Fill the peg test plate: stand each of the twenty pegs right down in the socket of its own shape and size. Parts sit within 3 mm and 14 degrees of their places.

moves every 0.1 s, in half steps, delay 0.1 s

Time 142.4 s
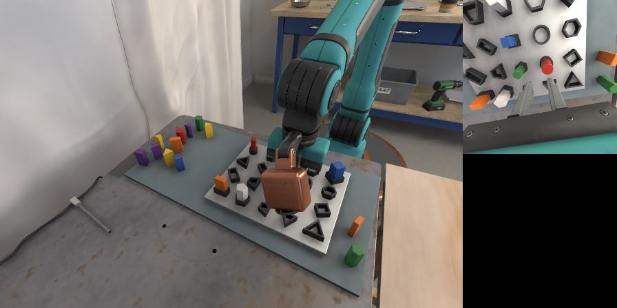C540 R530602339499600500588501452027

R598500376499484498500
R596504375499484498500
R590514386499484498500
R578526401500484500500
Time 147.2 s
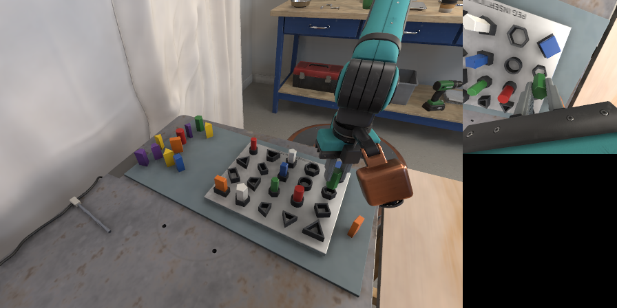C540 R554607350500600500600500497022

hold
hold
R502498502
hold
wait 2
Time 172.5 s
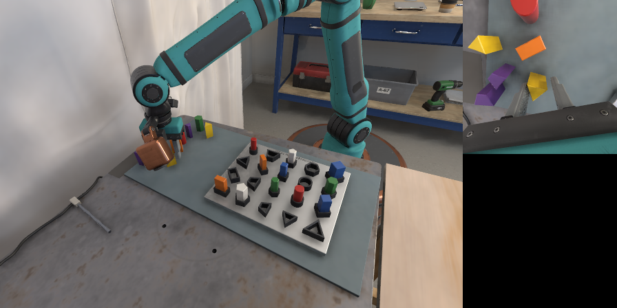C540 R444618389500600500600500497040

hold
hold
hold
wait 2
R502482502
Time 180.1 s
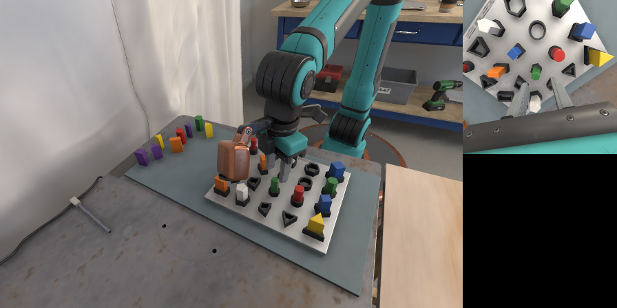C540 R516601355500600499550499413036

R416498631
R417498632
R416498629502498501500
R416498629
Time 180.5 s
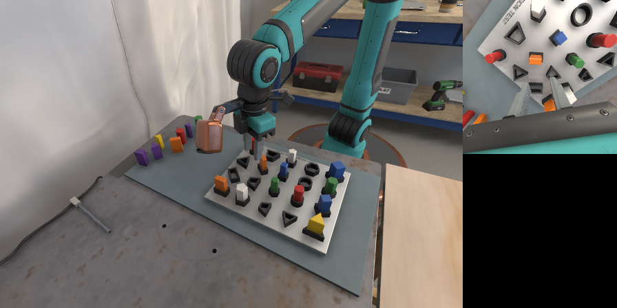C540 R503601374500600499550500413036

R416498629
R416498632
R416498631
R416498631502498501500
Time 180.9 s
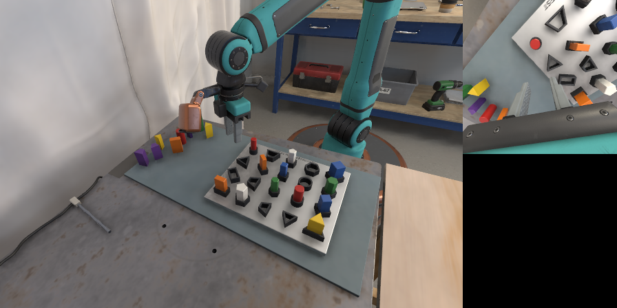C540 R491601393500600499551500414036

R417500630
R417506630
R424514620
R433526604502498501500
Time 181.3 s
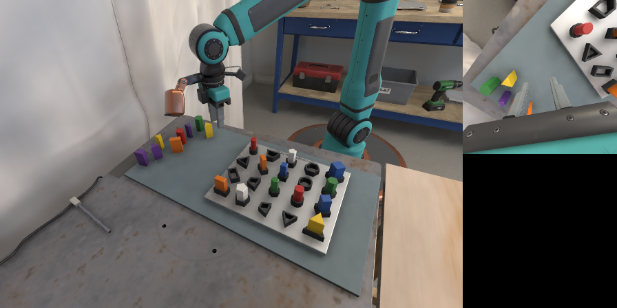C540 R478601412500600499551499414036

R451534578
R467538550
R482530529
hold
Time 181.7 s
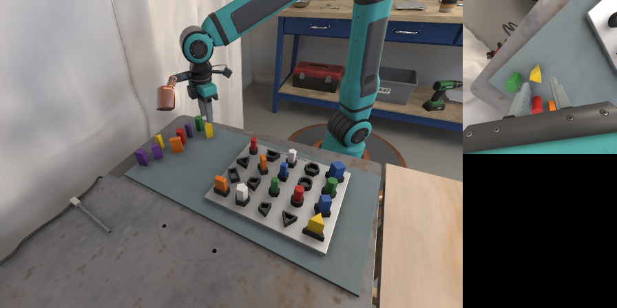C540 R470606424500600500552500415036

R499508506
hold
hold
hold
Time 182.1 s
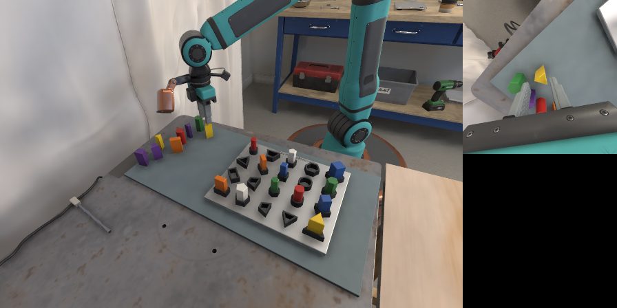C540 R470608425500600500552500415036

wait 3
R503496499
hold
hold
R505510499
R507524500
R507540500
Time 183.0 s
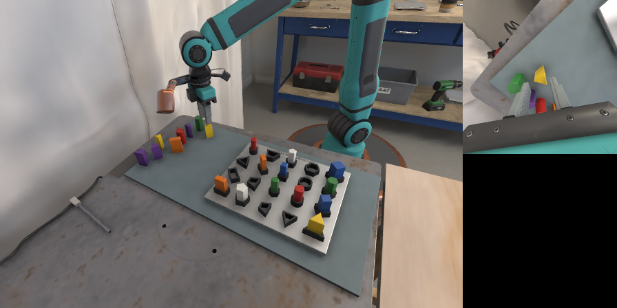C540 R470609425500600500552500415036

R504550500
R503546499
R502538501
hold
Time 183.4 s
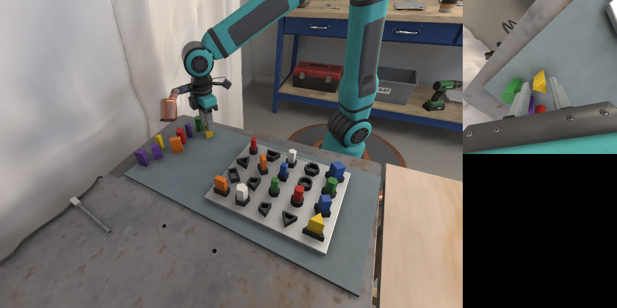C540 R470617425500600500552500415036

R502510501
hold
R503500499500500500464
hold
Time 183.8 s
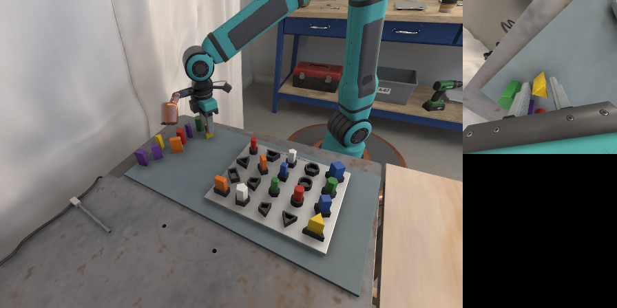C540 R470618425500600500552500415028

hold
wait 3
R502484501
R502466501
R502438501
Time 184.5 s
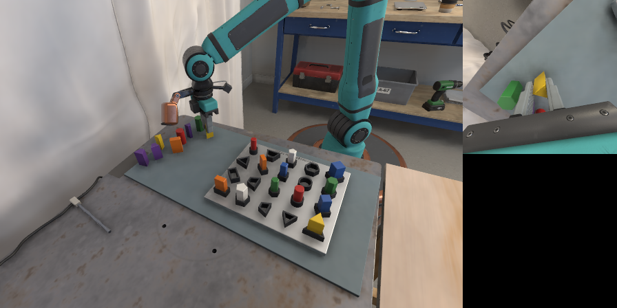C540 R470618425500600500552500415022

R504416498
R516398482500492500500
R528390461500482500500
R549404432500470500500
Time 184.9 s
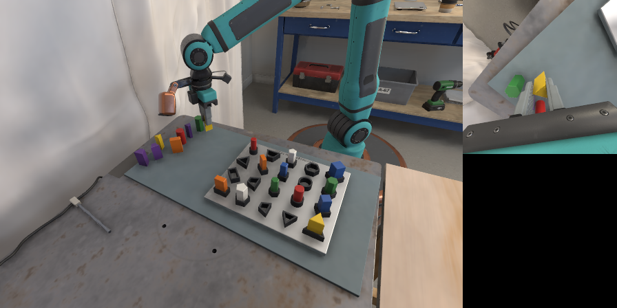C540 R471606424500600500553500415022

R566426409500460500500
R579456392498454499500
R584478383498452499500
R588490377499450499500
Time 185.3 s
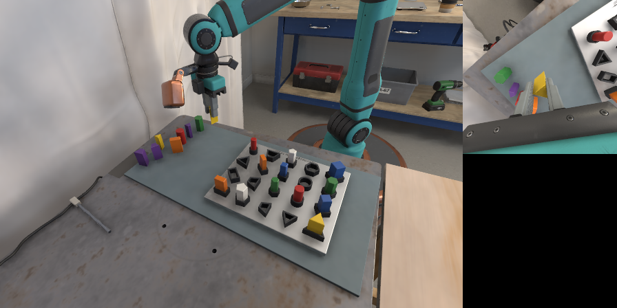C540 R480595411499600501569501427022

R588500376499450499500
R587514378499450498500
R582530387499450498500
R567550409497450499500
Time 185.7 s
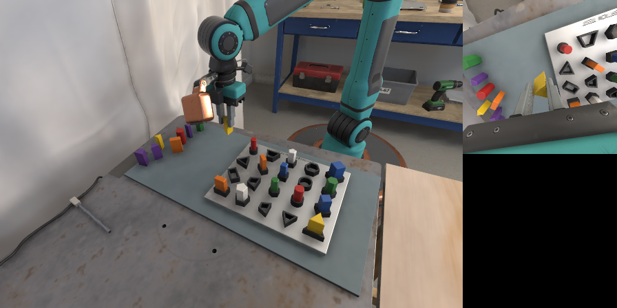C540 R492596393500600501585501447022

R548564435497452499500
R529564463497462499500
R514552481
R508534493500488500500
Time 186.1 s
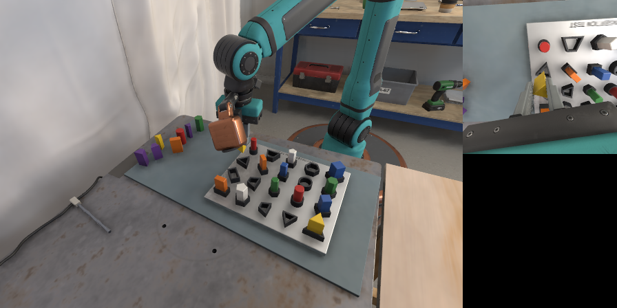C540 R499605383500600500595500468022

hold
hold
hold
hold
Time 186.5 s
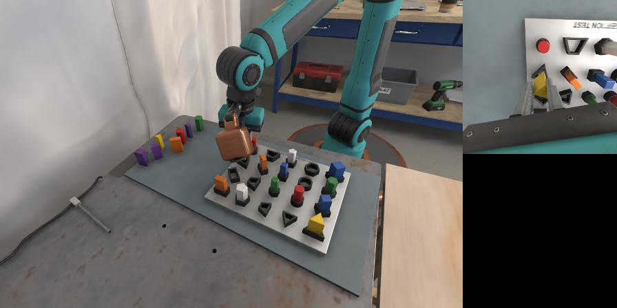C540 R500608382500600500596500472022

hold
R500506500498500501500
R500512500496498501500
R500518500
R502520501
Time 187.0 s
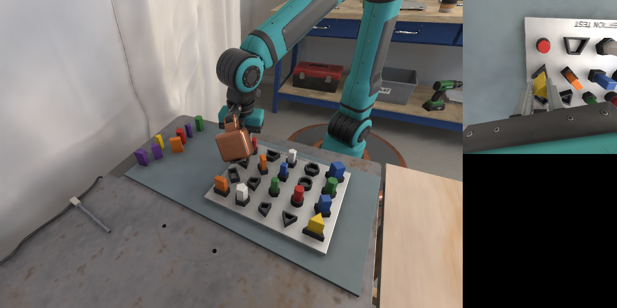C540 R500610382500600499596500472022

R502522501
R502524501
R502524499
R502522499
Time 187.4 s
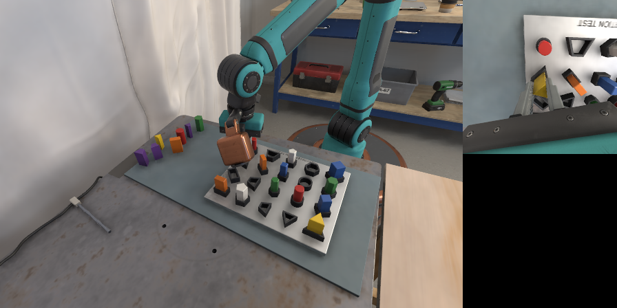C540 R500613382500600499596500473022

hold
hold
hold
R501502502500500500515
R501502502500500500510
